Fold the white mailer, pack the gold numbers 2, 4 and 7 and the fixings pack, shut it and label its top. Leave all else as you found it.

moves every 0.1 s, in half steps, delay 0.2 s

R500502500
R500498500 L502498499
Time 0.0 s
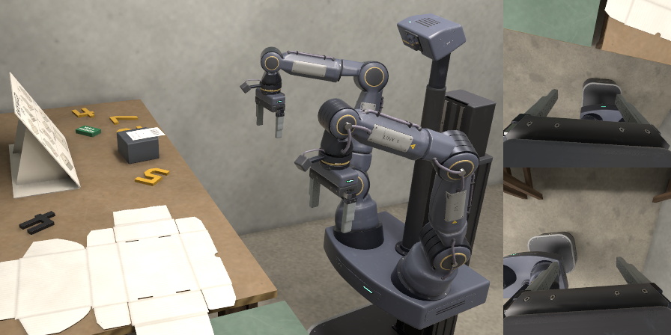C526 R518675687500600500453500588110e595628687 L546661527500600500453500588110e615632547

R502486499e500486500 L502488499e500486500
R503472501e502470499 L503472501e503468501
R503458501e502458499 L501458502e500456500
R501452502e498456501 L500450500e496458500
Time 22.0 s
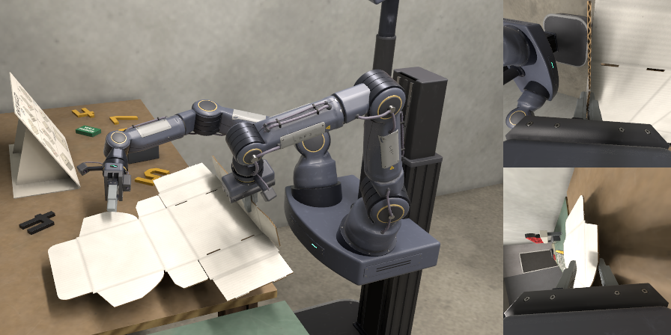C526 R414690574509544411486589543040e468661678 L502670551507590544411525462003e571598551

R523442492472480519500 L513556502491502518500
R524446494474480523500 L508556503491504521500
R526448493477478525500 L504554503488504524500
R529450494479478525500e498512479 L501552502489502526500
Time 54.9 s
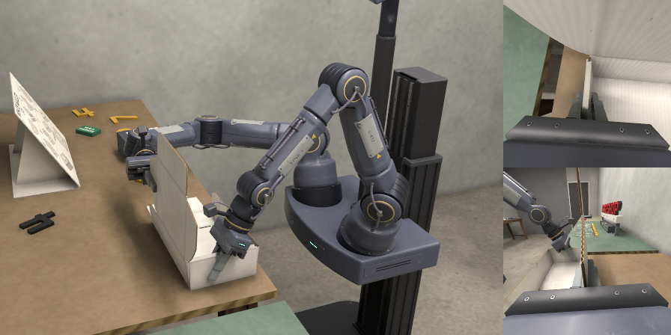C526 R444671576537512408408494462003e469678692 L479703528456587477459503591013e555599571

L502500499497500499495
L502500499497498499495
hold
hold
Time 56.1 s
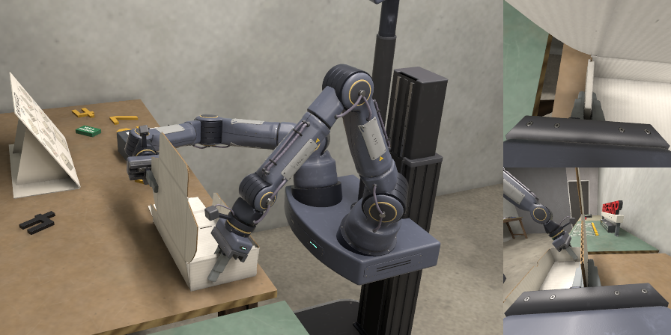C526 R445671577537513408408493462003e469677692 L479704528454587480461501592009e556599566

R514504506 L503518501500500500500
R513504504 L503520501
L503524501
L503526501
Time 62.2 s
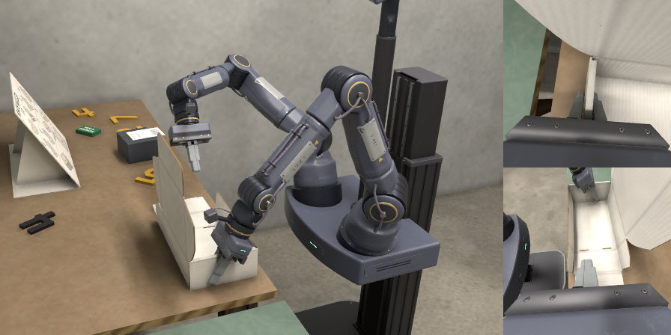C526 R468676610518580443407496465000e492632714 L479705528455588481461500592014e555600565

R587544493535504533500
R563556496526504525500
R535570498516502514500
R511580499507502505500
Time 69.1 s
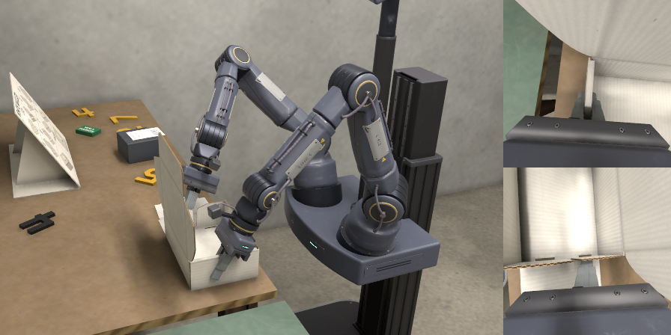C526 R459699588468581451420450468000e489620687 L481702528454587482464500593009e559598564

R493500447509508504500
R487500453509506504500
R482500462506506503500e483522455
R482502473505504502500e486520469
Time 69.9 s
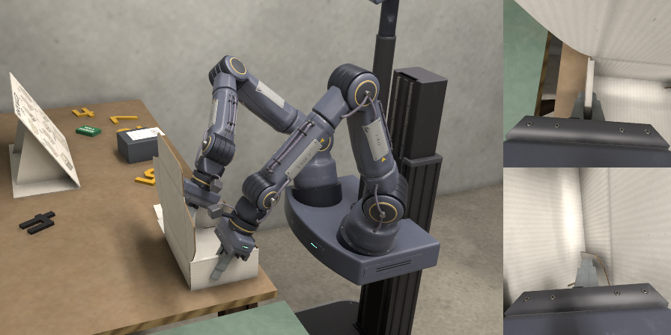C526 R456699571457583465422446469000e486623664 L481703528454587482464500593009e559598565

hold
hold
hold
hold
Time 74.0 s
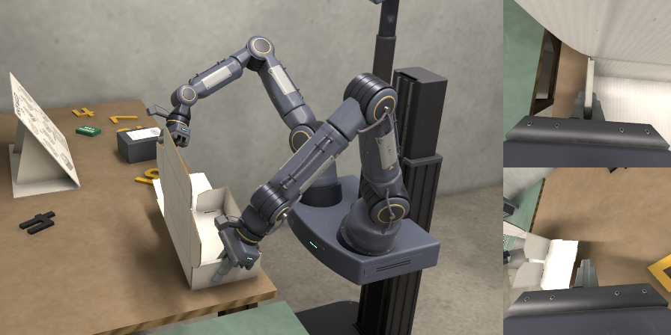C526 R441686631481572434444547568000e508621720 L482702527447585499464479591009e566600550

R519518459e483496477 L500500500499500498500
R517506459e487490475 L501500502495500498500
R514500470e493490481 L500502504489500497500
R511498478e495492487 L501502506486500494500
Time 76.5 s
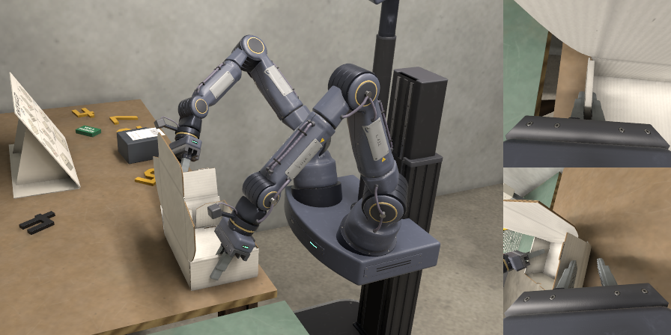C526 R452683603484570430443552564046e501617707 L481702528453587482464500593009e559598564

R510502477495494498500 L502502499
R511504478494494497500
R510506477494496497500
R511506474492496497500
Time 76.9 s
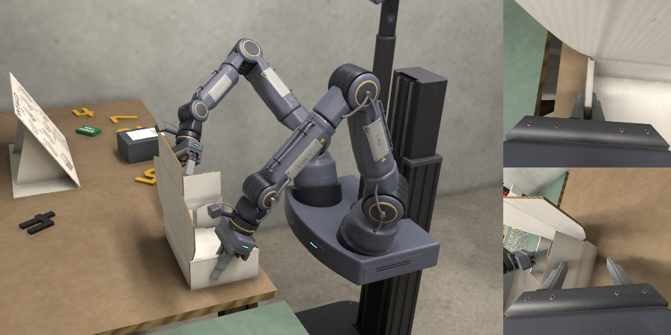C526 R454683598488566426442556559075e497620706 L481702528453587482464500593009e559598564

R515508465492494497500
R518510461490494498500
R524510463492496497500
R530512466495496498500
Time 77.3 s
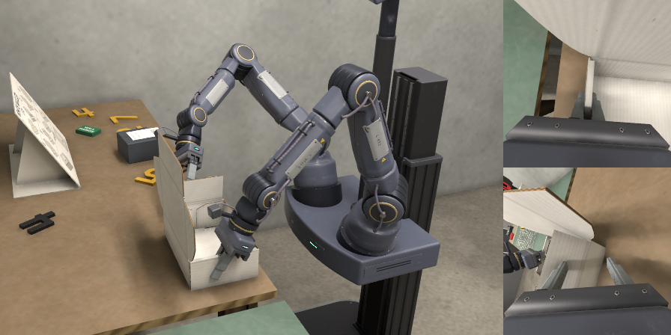C526 R456684592492562422442561554075e493624705 L481702528453587482464500593009e559598564

R530510471
R528514476505502502500
R519518481516508505500
R510520486525514509500
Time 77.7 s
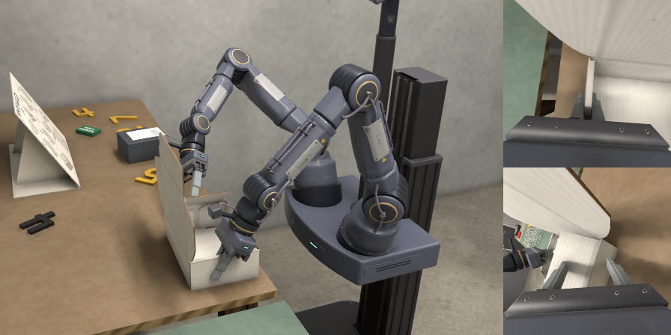C526 R460686586495559419441563550075e490626702 L481702528453587482465500594009e560598564

R504520491532520513500
R501516493532520513500
R498506496520514508500
R498502501
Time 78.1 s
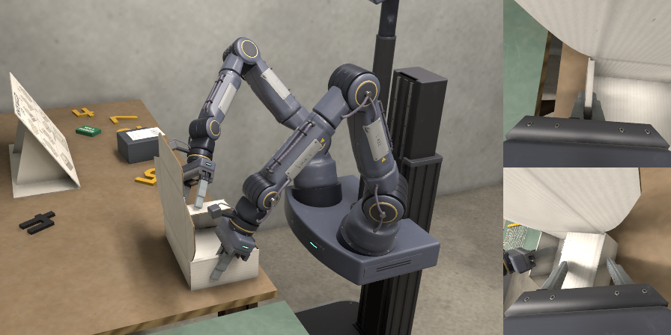C526 R463690582485570430443551564075e497613687 L481702528453587482464500593009e559598564

hold
R501504502501500502500
hold
hold
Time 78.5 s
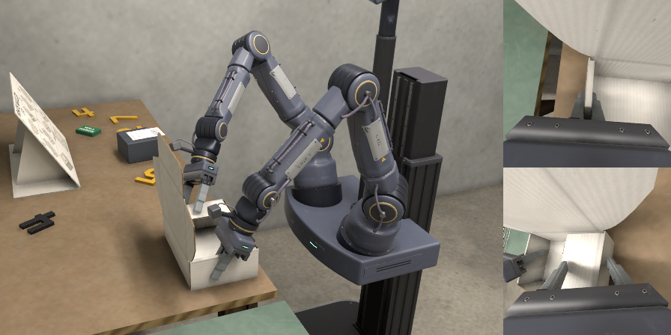C526 R463691582478575437446544572075e502607680 L481702528453587482464500593009e559598564

R499502503503500501475
R497504506504502503500
R495506507505504502500
R497508506505504502500
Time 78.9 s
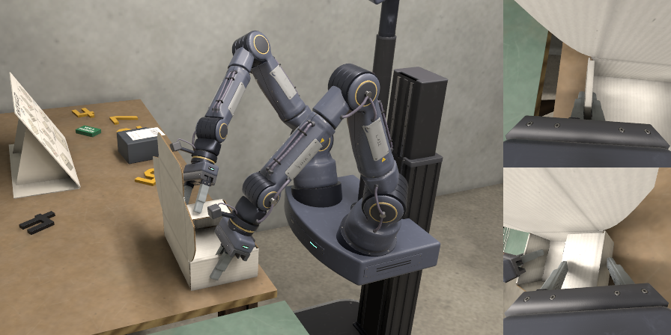C526 R463691582478575438445543572075e503607680 L481702528453587482464500593009e559598564

R499508503508504503500
R497512504513506504500
R496514502517510507500
R496516502521514509500e526484446
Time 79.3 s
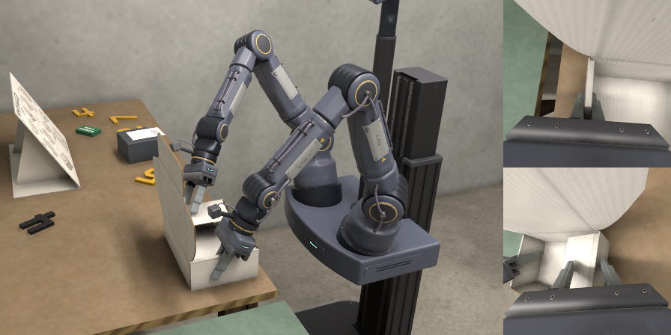C526 R462692583475577442447539575050e504606677 L481702528454587482464500593009e559598564

R497518499525514509500e527486439
R497520499528516510500e528490433
R497520499526516511500
R496520502526516511500
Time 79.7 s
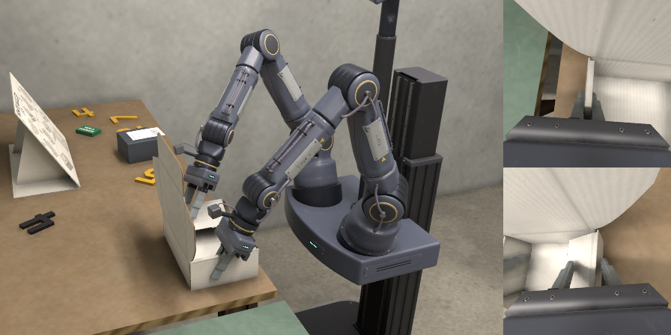C526 R461695583466583455452526584050e509602667 L481702528453587482463500593009e559598564

R496522500525516509500
R497526499523514509500
R498530501517512507500
R499528503514508506500
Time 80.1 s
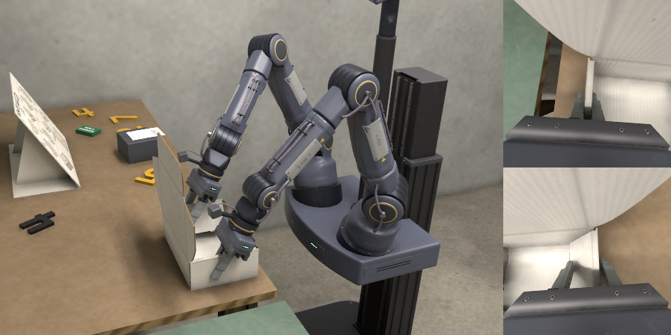C526 R460699583456586475460506592050e514602654 L481702528453587482463500593009e559598564

R499518503
hold
hold
hold
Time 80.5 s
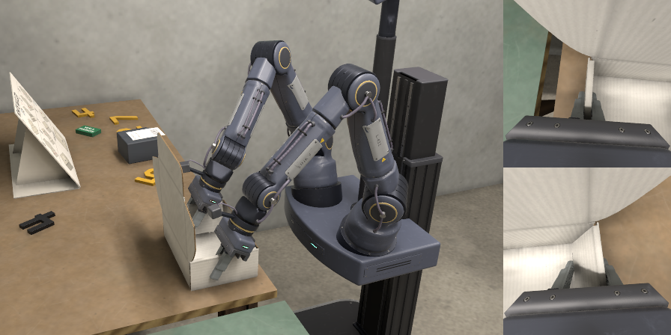C526 R460703583452586486466496594050e516604646 L481702528453587482464500593009e559598564

R499502507500500500490
R498502513500500500490
R497500515500502500460
R497498515500500500460
R498498513500500500460
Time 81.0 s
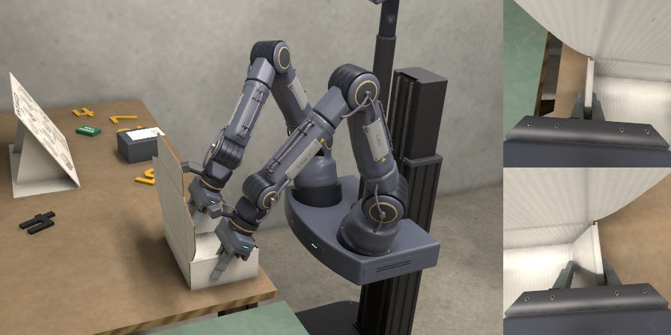C526 R459704584452586486466496594042e516604646 L481702528454587482464500593009e559598564

R497500511
R498500510500500500500
R498502513
R498504510
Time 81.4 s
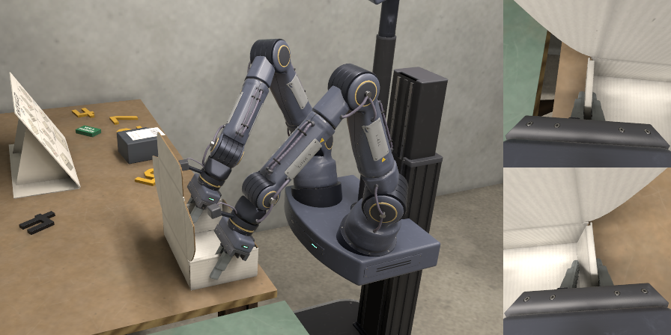C526 R459703585452586485466497594030e515603648 L481702529453587482464499593009e559598564

R499502503504502500500
hold
hold
hold
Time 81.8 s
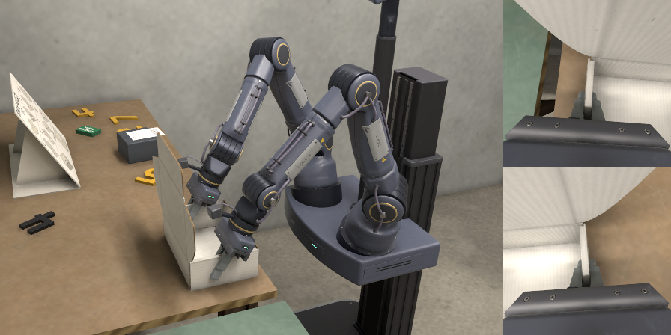C526 R458703586453586483464499593009e515603650 L481702528454587482464500593009e559598564

R501508502503502501507 L503506501498500501507
R501512502500500500500 L503512501
R501514502499500498500 L503518501
R503520501499500498500 L503524501
R503524501 L503526501
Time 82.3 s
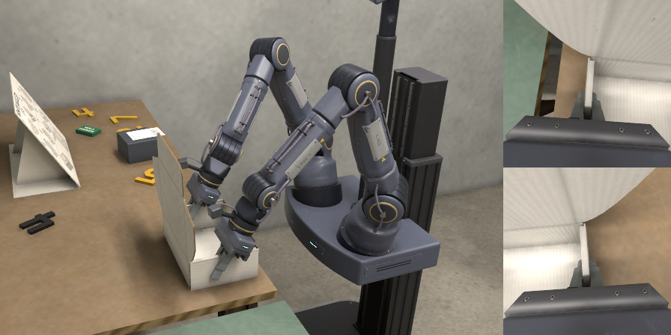C526 R458703586453586482464499593009e515603650 L481703528453587482464500593009e559598564

R500522500500500500500 L503524501
R500522500 L500522500
R500524500 L500524500
R500526500 L500526500
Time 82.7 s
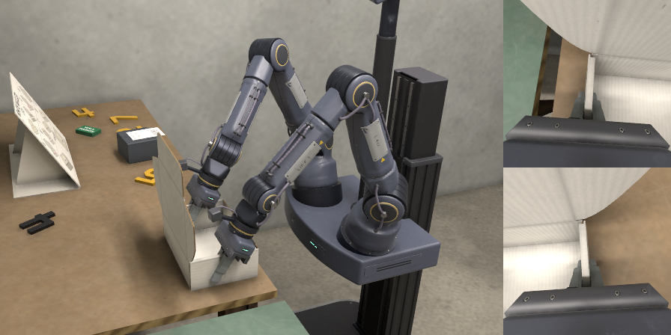C526 R459704587454587482464500593010e514603649 L481705528454587482464500593010e558599564

R498526501 L500528500
R497526499
R497526499
hold
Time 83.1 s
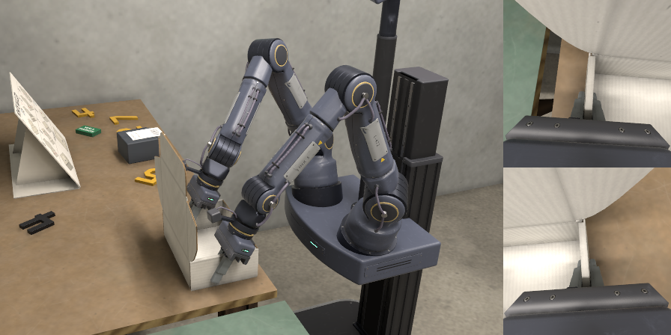C526 R459705587455588482464500593010e513604649 L481705528455587482464500593010e557599564

hold
hold
R497526499498500505510 L499526498500500504510
R497526499498500505504 L499526498500500504504
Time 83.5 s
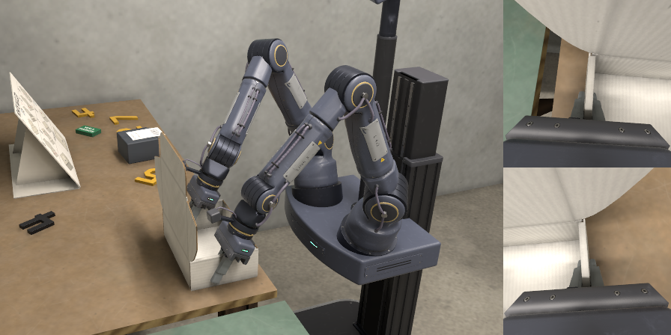C526 R459705587455588482464500593010e513604649 L481705528455588482464500593009e557599564

L499526498497500504500
hold
hold
L497526499
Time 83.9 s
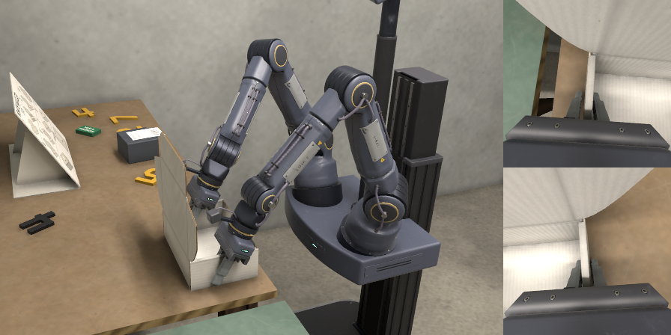C526 R459705586455588482464501593016e513604650 L481705528456588483464500593019e557600564

hold
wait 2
R496518500499500507517 L497520499498500505517
R496512500 L497514499
R496506500 L497508499
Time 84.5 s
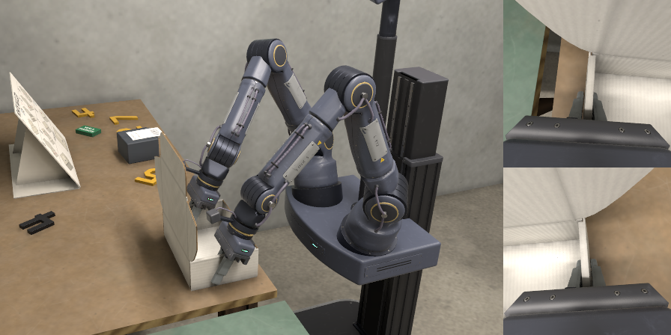C526 R459705586456588482464501593014e513604650 L481705528456588483464500593013e557600564

R496500500 L497502499
R496496500 L497498499
R497490499 L497492499
R499478498 L500480500
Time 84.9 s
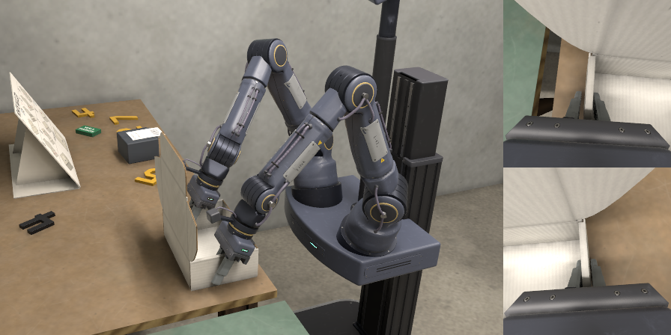C526 R459705587456588483464500593014e513604650 L481705528455588483464500593028e557599564

R501464497 L501464502
R502448499 L502448504
R503436501 L503436501
R507428510 L510428497e542484516
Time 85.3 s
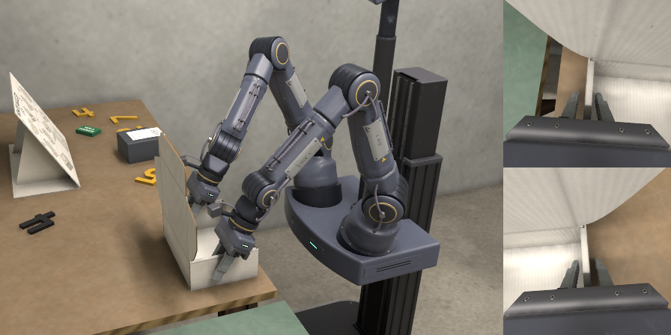C526 R458700586454587482464500593031e515602652 L481701528454587482464500593030e560598565

R511428521501500497500 L522428491501500497500
R523434549503500492500 L551436480503500494500
R535448572505500488500 L576448469503500489500
R543454590505500488500 L594452464504500487500
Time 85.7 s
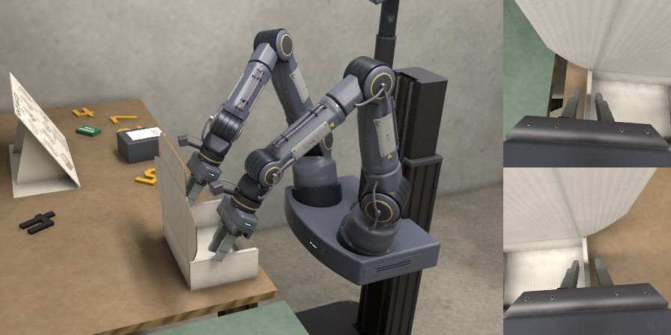C526 R460686588454587482464500593031e518599661 L483686527454587482464500593030e570595568

R546456596506500486500 L598456462506500486500
R546458598506500486500 L600456462506500486500
R545462590506500486500 L593460463506500486500
R530476557504500491500 L560476476502500490500
